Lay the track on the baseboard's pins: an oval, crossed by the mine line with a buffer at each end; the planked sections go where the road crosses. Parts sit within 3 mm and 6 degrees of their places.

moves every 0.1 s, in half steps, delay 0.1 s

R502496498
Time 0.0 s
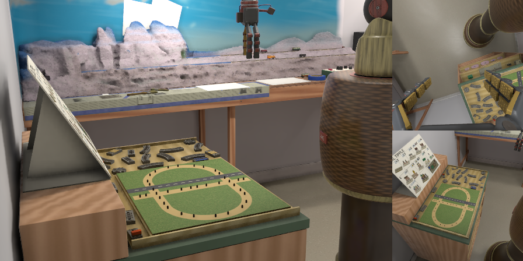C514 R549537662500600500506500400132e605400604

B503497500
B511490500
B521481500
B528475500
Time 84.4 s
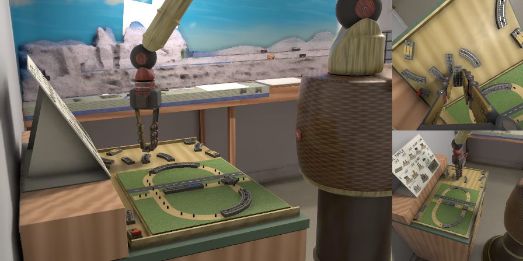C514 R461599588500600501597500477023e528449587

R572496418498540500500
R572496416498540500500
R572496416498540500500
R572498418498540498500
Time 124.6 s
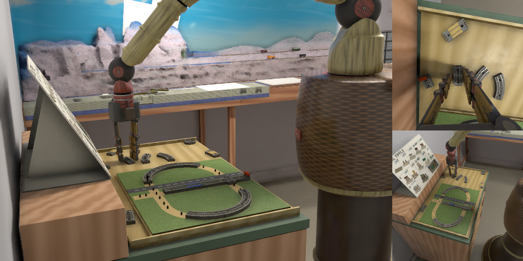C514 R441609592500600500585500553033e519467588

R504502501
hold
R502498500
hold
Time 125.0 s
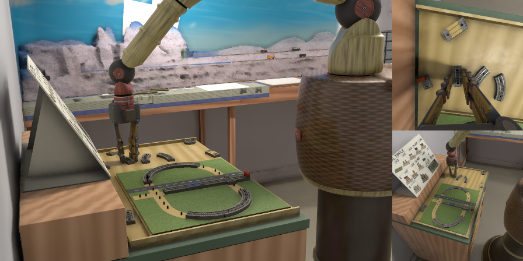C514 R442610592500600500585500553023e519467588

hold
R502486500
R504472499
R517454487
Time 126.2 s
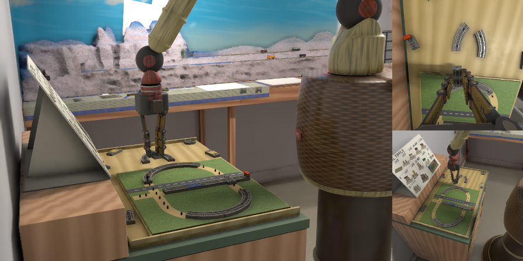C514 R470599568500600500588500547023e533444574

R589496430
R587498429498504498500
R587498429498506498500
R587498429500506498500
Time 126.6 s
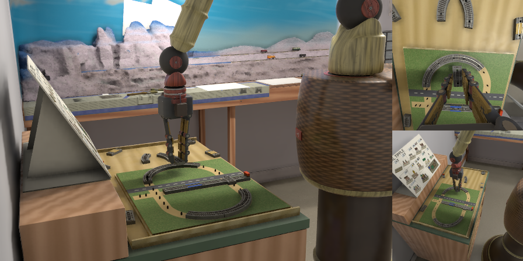C514 R489598552500600500590500544023e541438564

R589496432500506500500
R589496432498506500500
R589496430498506500500
R587498429498506498500
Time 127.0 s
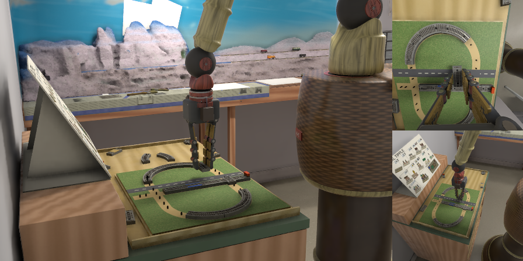C514 R507598537499600501592500540023e549433553

R585500431498504498500
R577506439498504498500
R565510449498504500500
R542516468
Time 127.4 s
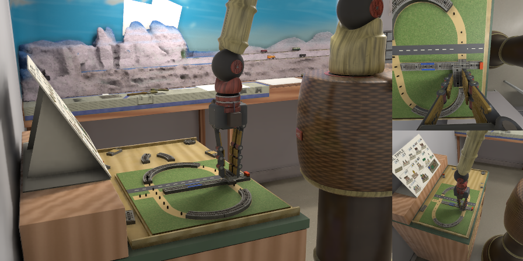C514 R523600524500600501593500537023e556432543

R521516486
R506510499
hold
R502496502
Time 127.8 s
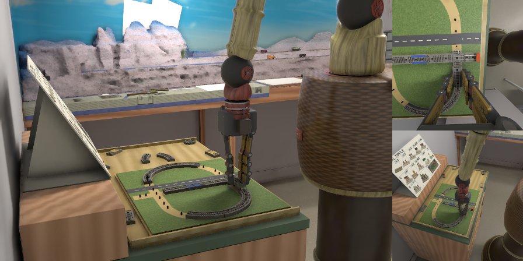C514 R525603522500600500593500537023e556434541

hold
R502496500
hold
hold
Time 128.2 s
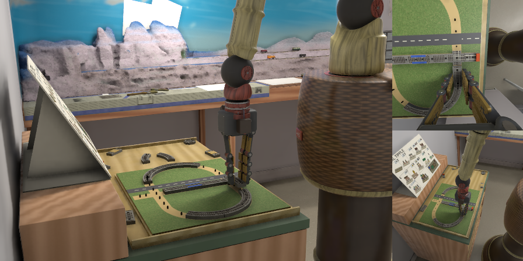C514 R526603522500600500593500537023e556434541

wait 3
R502500500
R502502500498502500500
R502504502
R502504502
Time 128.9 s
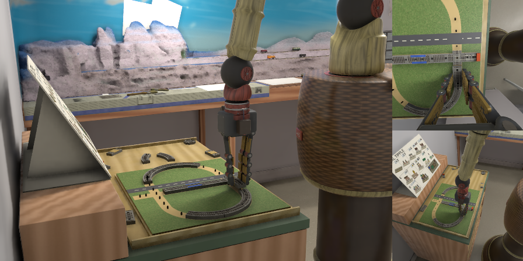C514 R526603522500600500593500536023e556435541

R503504503
R503504503
R502506502
R502508502
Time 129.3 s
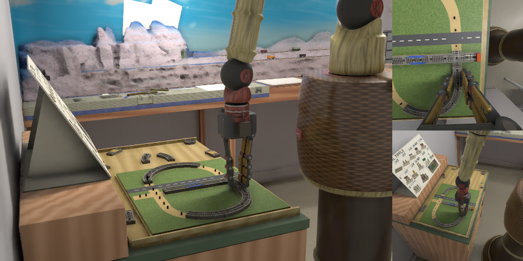C514 R526605522500600499593500536023e555436541

hold
R502500502
hold
hold
hold
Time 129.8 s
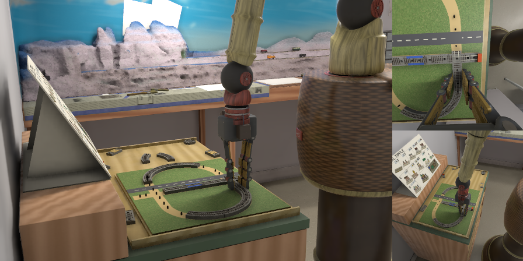C514 R526606522500600499593500536023e555437541

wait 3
R502498502500500500510
R501498504500500500507
hold
R502496502
hold
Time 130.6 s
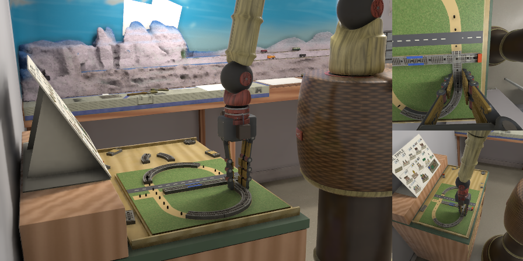C514 R526606522500600500593500536024e554437541

hold
hold
hold
R502488502
R499476506
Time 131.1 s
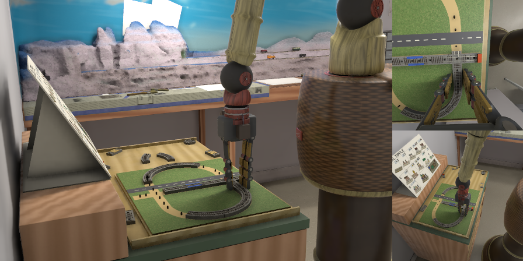C514 R526606522500600500593500536030e555437541

R487464522500498500500
R476462544500494500503
R458470569500492500500
R446482584500492500500
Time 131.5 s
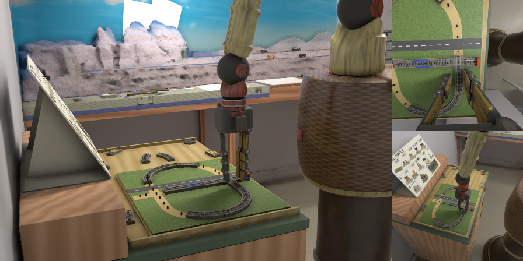C514 R522600528500600499592500538030e554432548

R439492591500492500500
R440496593502492500500
R442498594502490500500
R441498591502490502500
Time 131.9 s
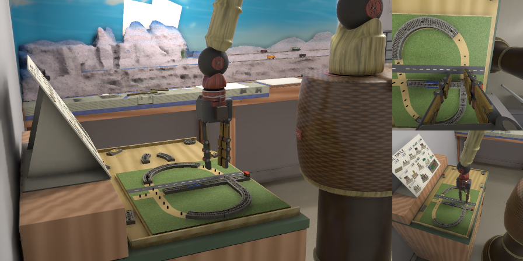C514 R509599547501600499590500544033e548433561

R441498591502490502500
R440498593502492500500
R440498593502492500500
R438496593502490502500
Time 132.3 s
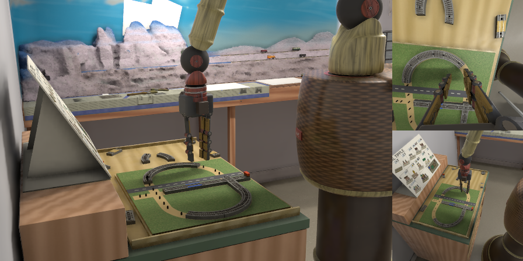C514 R498599563501600499587500549033e543435571

R440496593502490502500
R442498594502492500500
R441502591502492500500
R441506589502490500500
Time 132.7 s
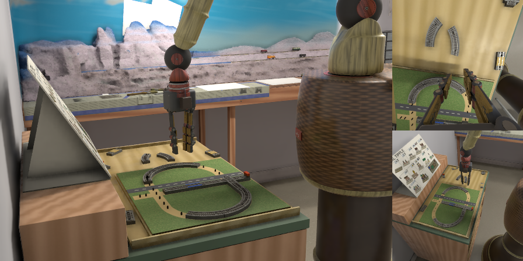C514 R483599585501600499583500555033e537440585

R452518575502492502500
R462528559502494502500
R480530533
R493522513502498500500
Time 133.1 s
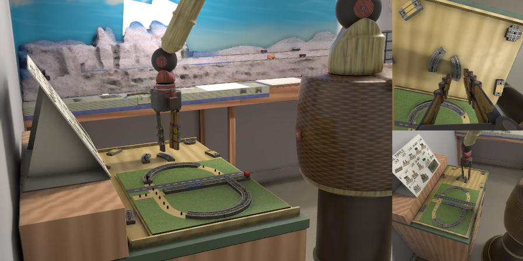C514 R473604599501600499580500559033e532447593

R502510500
hold
hold
R502498498
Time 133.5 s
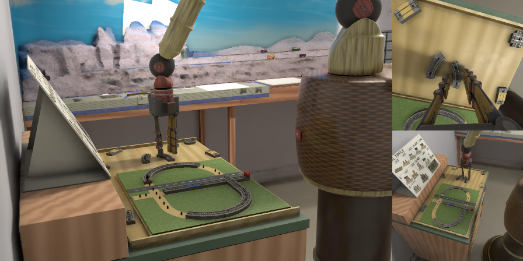C514 R473606600501600500580500560033e531449593

hold
hold
hold
R500496498
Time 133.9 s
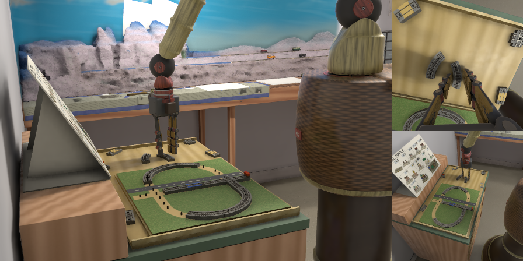C514 R473606600501600500580500560033e531449593

hold
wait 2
R502500500
R504504499
R504508499
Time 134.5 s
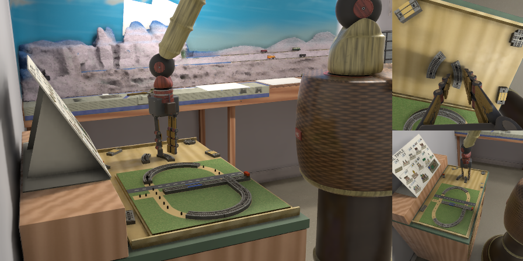C514 R473607600501600500580500560033e531449593

R502508498
R502508500500500502482
R502506500
R504504501500500500500
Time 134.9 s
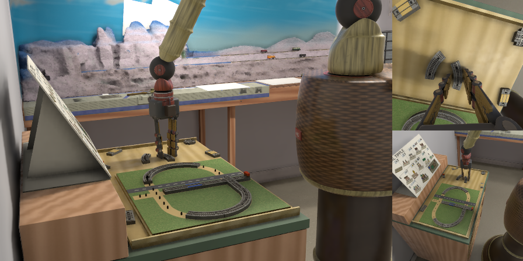C514 R473609599500600500580500560033e530451593

hold
hold
hold
R502484500
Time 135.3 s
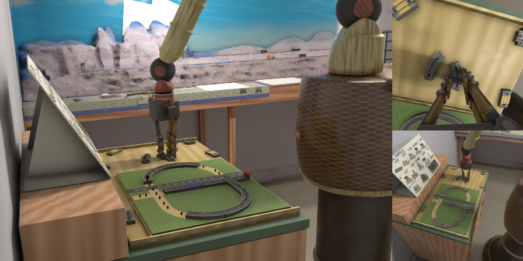C514 R473610600500600500580500560024e530451593

R505470497
R516454483500498500500
R534446467500496500500
R556456443500494500500
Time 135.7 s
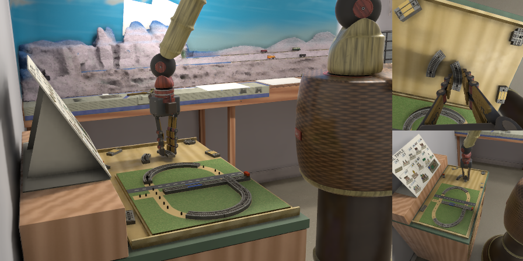C514 R474605598500600500580500560023e532447592

R572472424500494500500
R581490413500494498500
R579494413498494498500
R578500415498492498500
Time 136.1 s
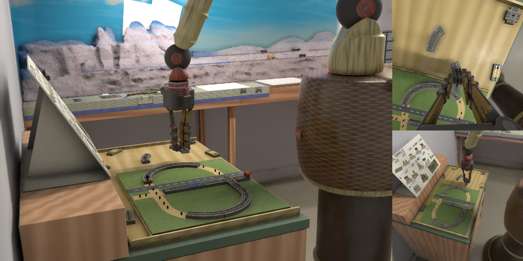C514 R490599582500600501577500564023e541436580

R577500419498492500500
R572506426498494500500
R561510438498494500500
R539516462
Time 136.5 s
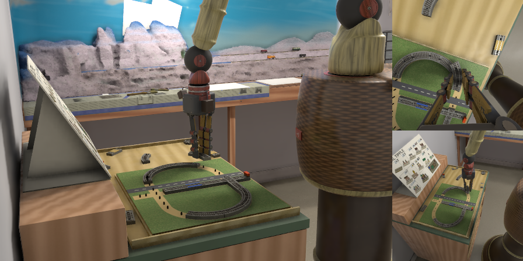C514 R505600565500600501574500568023e546433570

R520518482
hold
hold
R502496502
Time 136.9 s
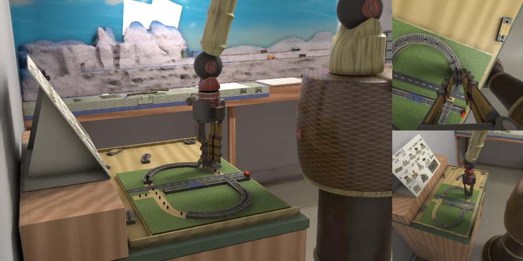C514 R508603561500600500573500569023e545435568

hold
hold
hold
hold
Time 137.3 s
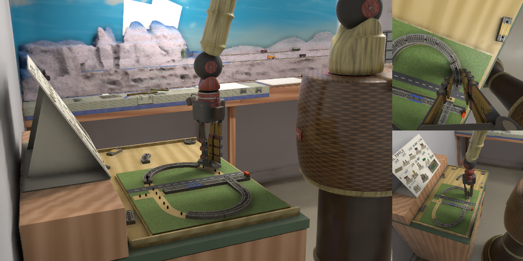C514 R509603561500600500573500569023e546435568

R501496504
R501496504
hold
hold
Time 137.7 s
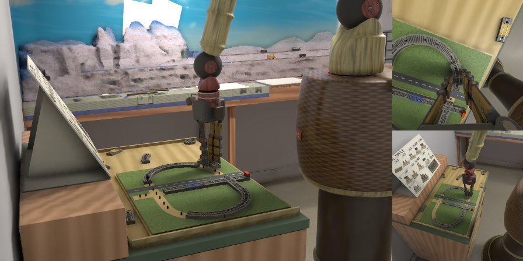C514 R508603561500600500573500569023e545435568

R502500502
R502502502
R502506502
R502508500
R502510500
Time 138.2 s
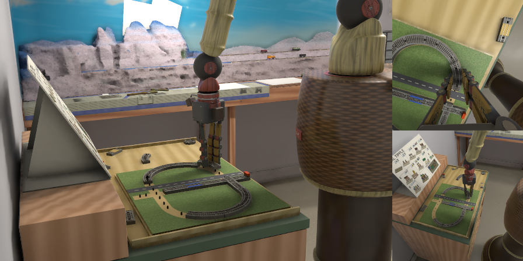C514 R508604561500600500573500569023e545436568

R502508502
R502496502
hold
R502498500
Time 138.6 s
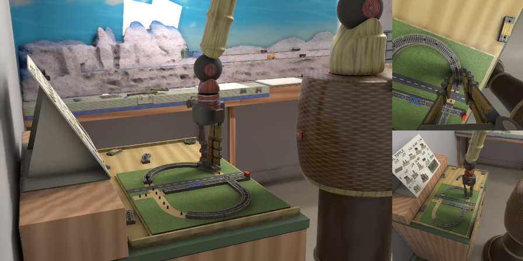C514 R508604561500600500573500569023e544436568

hold
hold
hold
R503492503
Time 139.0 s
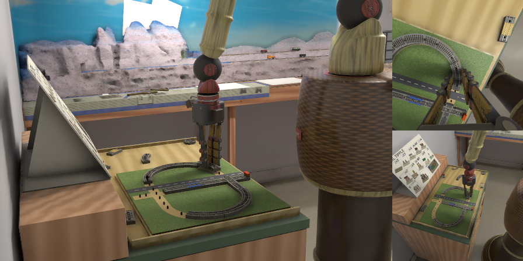C514 R508605561500600500573500569023e544436568

R503490503
R502488502
R504492501500500498500
R502494500
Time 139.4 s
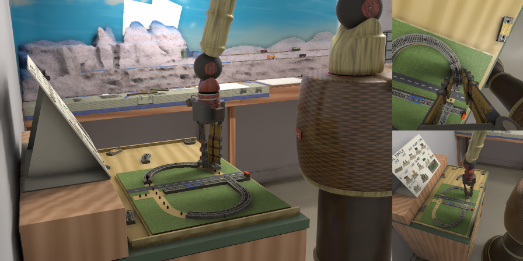C514 R508603561500600500573500569023e545435568

hold
hold
hold
hold
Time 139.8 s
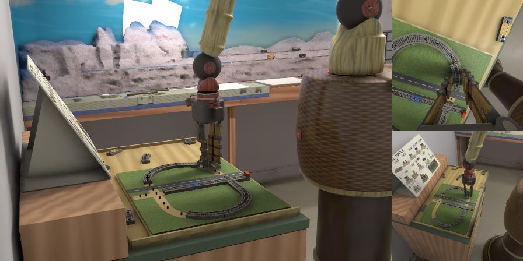C514 R509603561501600500573499569023e545435568

hold
hold
R502496502
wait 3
R502498502
R503500503
R503504503502498500500
R502506502
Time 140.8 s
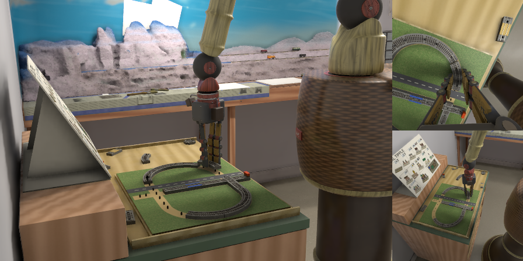C514 R509604561501600501572499569023e545436568

R502508500
R502508502
R502508502
R502506502
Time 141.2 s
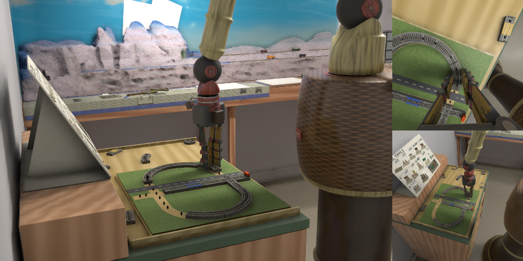C514 R509606561501600501572499569023e544437567

hold
R502498502
hold
R502498502500500502510
R502498502500500502506
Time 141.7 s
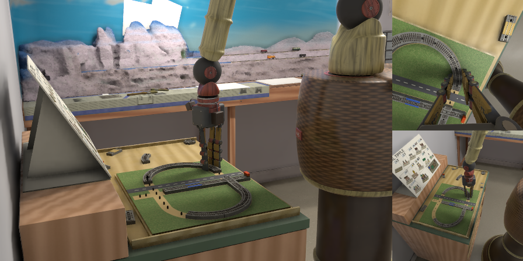C514 R509606561501600501572499569023e543438567

hold
R502498502500500500500
hold
hold
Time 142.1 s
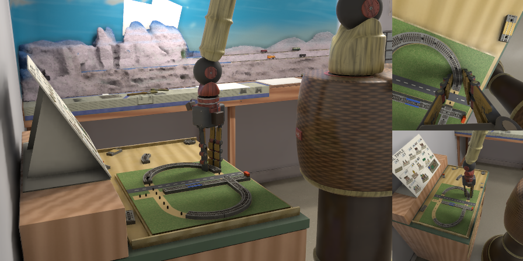C514 R509606561501600501572499569031e543438567

hold
hold
R502488502
R503476505
R502462517500502500500
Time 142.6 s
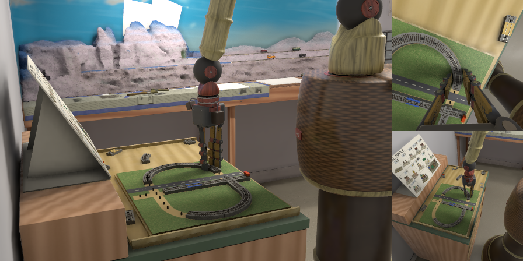C514 R508605561501600501572499569030e544438567

R504458536500506500503
R506468567500510500500
R508482594500512500500
R511494607500514500500
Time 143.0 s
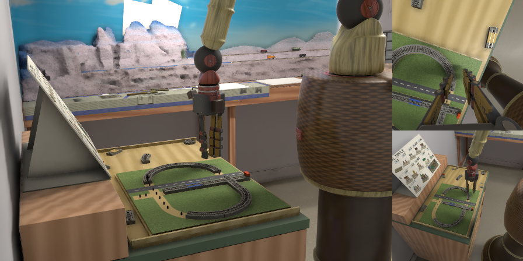C514 R510599574500600500576499565033e547431576

R509498608500514500500
R511502609500514500500
R510508605500514500500
R509520588502512500500
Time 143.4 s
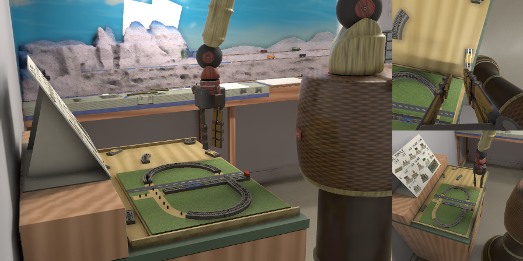C514 R511599596500600499582500557033e548432592

R508528567502510500500
R504530538502506500500
R503524515
R503512503
